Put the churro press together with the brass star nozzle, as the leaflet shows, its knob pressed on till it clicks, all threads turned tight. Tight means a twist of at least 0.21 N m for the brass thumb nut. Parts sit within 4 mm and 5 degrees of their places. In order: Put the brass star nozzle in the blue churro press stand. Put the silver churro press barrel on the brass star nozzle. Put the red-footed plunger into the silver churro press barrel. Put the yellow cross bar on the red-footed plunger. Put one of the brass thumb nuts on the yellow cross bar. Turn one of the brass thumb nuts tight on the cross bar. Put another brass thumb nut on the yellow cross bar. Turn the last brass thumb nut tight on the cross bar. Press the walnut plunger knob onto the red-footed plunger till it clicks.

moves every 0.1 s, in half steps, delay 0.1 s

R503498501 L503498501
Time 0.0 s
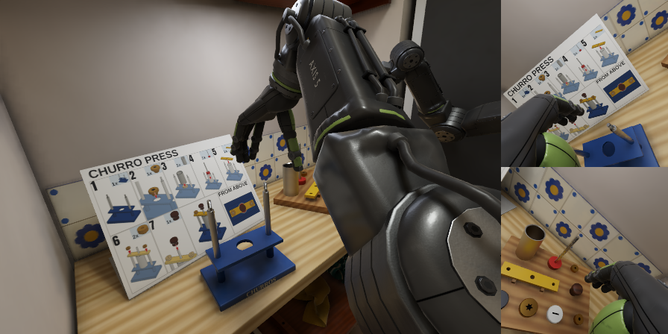C518 R590542440501600499432501573096t515488623i521606624m504606625r487607622l472604602e660545436 L510536355500600500569500428096t515512623i521394624m504394625r487393622l472396602e528531274

L504498500505500504500
L505498497512500512500
L506498494520500521500
L507498496526500524500
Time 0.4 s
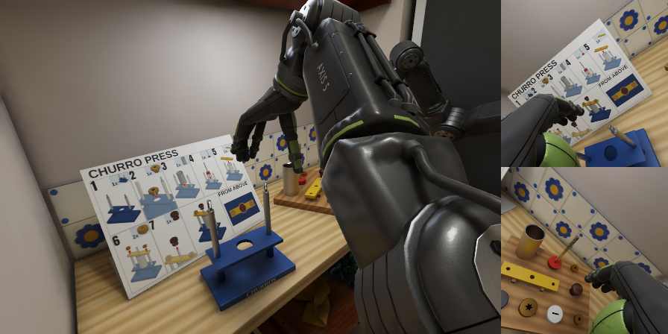C518 R590542440501600499432501573096t515488623i521606624m504606625r487607622l472604602e660545436 L510536355494600506569508428096t515512623i521394624m504394625r487393622l472396602e529531272

L509500495527500525500
L507500496527500525500
L505500497524500523500
L506498499519500516500
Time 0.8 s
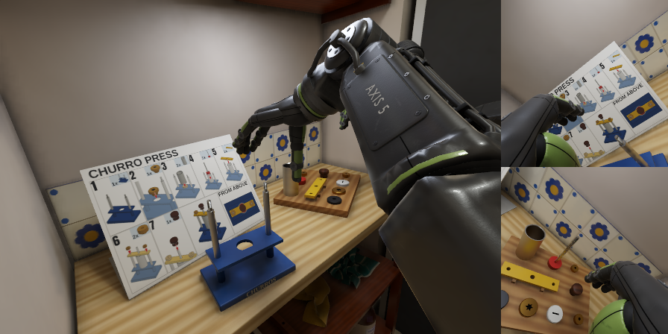C518 R590541440501600499432501573096t515488623i521606624m504606625r487607622l472604602e660545436 L510536355476594525565535432096t515512623i521394624m504394625r487393622l472396602e533532258

L506498499511500510500
L504498500
hold
hold
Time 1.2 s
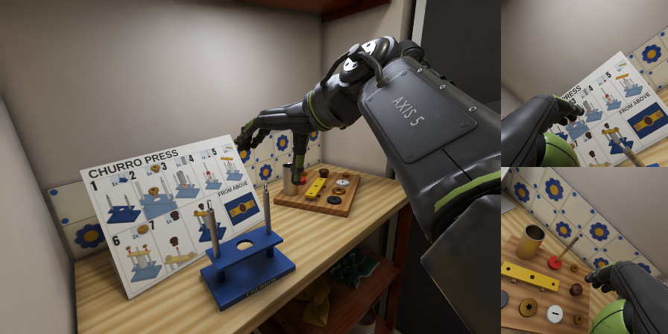C518 R590541440501600499432501573096t515488623i521606624m504606625r487607622l472604602e660545436 L510536355470590532562544435096t515512623i521394624m504394625r487393622l472396602e536531252

hold
R503498498
hold
L506494499
hold
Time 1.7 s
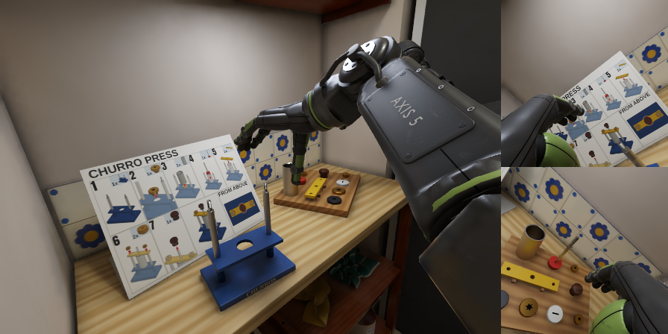C518 R590541440501600499432501573096t515488623i521606624m504606625r487607622l472604602e660545436 L510536355470590531562544435096t515512623i521394624m504394625r487393622l472396602e536531252

hold
hold
L503498501e499508506
Le497526511
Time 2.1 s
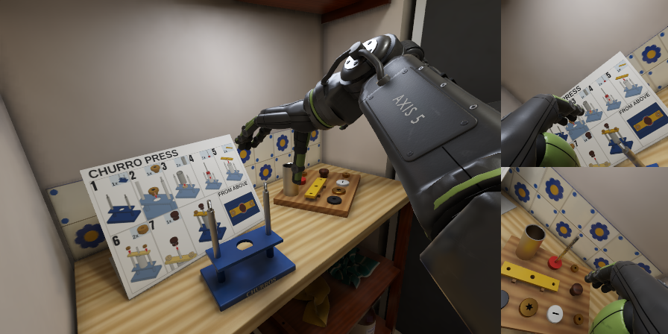C518 R590542440501600499432501573096t515488623i521606624m504606625r487607622l472604602e660545436 L510536355470590531562544435096t515512623i521394624m504394625r487393622l472396602e536531252

Le496544521
L503496501e496556528
Le498564539
Le501568544
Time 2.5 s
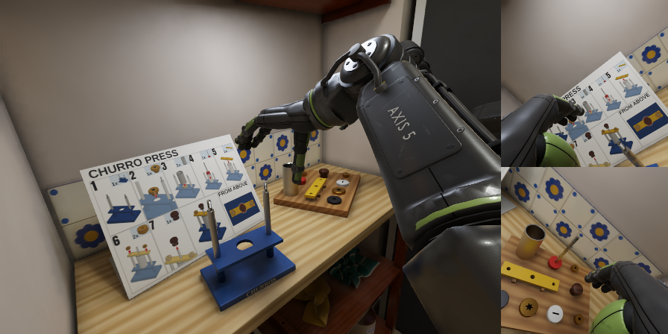C518 R590542440501600499432501573096t515488623i521606624m504606625r487607622l472604602e660545436 L510536355470590532562544435096t515512623i521394624m504394625r487393622l472396602e536539256

L503498501501500502500e505570551
Le509570560
L504496500e512568568
Le513562574
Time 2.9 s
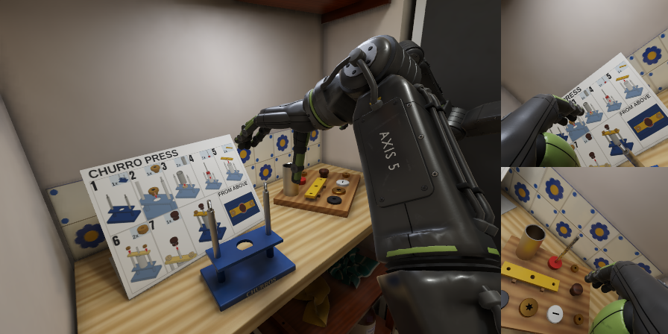C518 R590542440501600499432501573096t515488623i521606624m504606625r487607622l472604602e660545436 L510536355470590532562544435096t515512623i521394624m504394625r487393622l472396602e537554267

Le517558577
L503496501e520552582
Le524544584
L503496501e526538585
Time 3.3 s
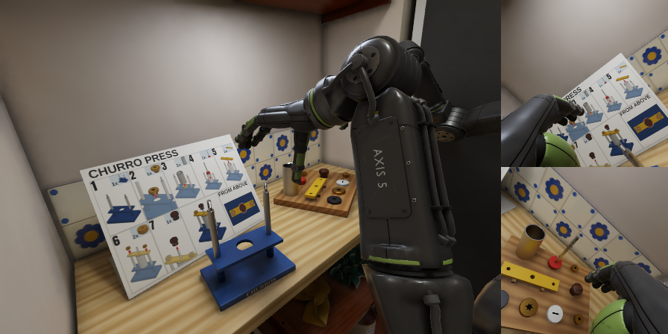C518 R590542440501600499432501573096t515488623i521606624m504606625r487607622l472604602e660545436 L510536355470590532562544435096t515512623i521394624m504394625r487393622l472396602e540567283

Le529530585
L502496499e531524584
Le526514564
hold
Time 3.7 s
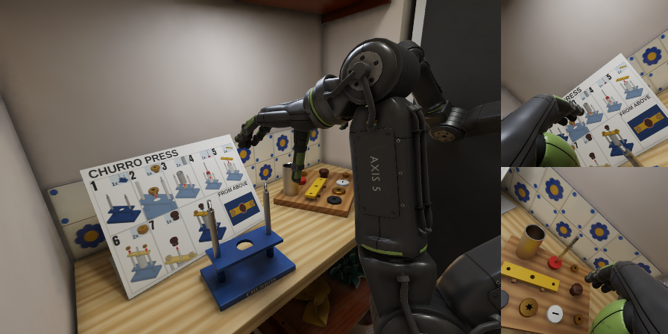C518 R590542440501600499432501573096t515488623i521606624m504606625r487607622l472604602e660545436 L510536355470590532562544435096t515512623i521394624m504394625r487393622l472396602e547573301

hold
hold
B500501500
B503508501
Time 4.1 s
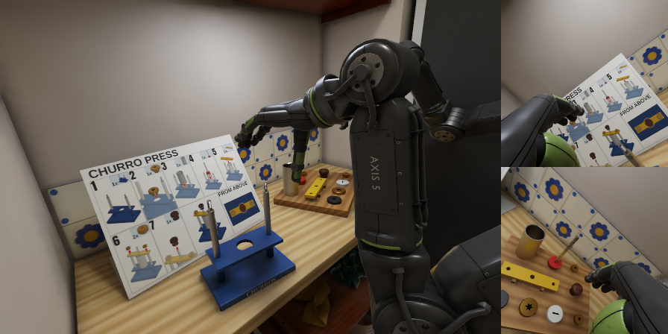C518 R590542440501600499432501573096t515488623i521606624m504606625r487607622l472604602e660545436 L510536355470590532562543435096t515512623i521394624m504394625r487393622l472396602e548574305

B507519502
B511531503
L489504493 B515541504
B518550506
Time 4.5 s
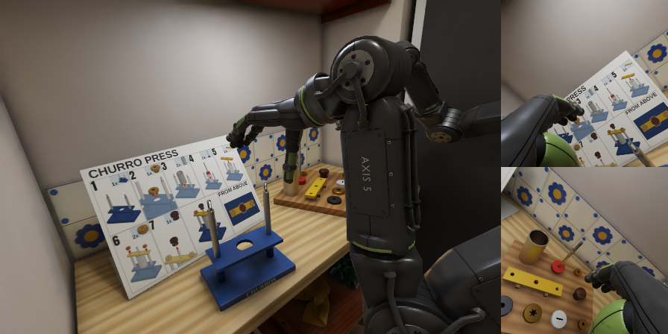C518 R584542437501600499432501573096t515488623i521606624m504606625r487607622l472604602e652545433 L505535352470590531562544435096t515512623i521394624m504394625r487393622l472396602e541574301

B519556507
B521559506
B521558506
B520555506
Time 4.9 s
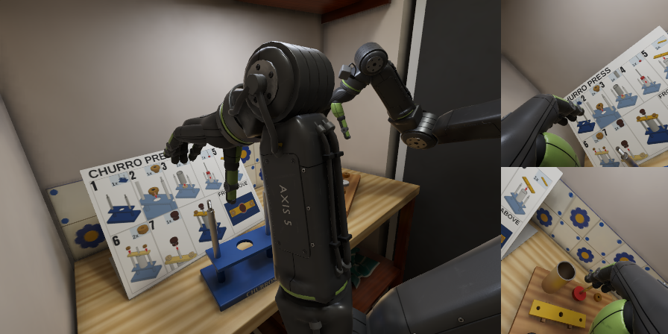C518 R557542426501600499430502571096t515488623i521606624m504606625r487607622l472604602e628545423 L479536339470590531564543436096t515512623i521394624m504394625r487393622l472396602e519574289

B517551505
B515544504
B512535504
B509524503
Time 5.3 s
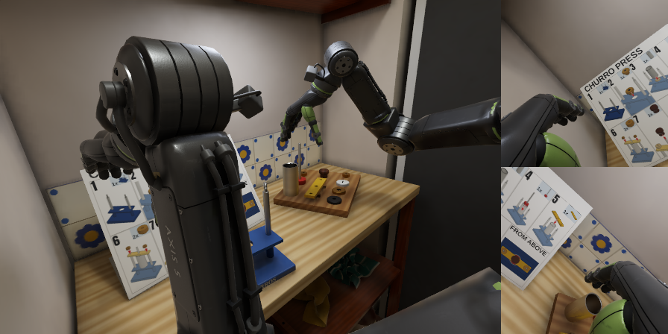C518 R534541413502600500429501570096t515488623i521606624m504606625r487607622l472604602e605545413 L458536326469590531565543438096t515512623i521394624m504394625r487393622l472396602e498574277

B505512501
hold
hold
hold
